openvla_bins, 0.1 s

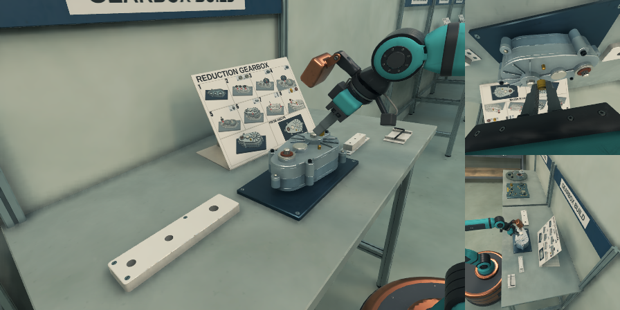R 219 -66 670, -42 55 72, -65 38 -66, 16. Camera 382, -8 -90 -42

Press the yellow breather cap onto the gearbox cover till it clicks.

128 130 128 128 125 128 0
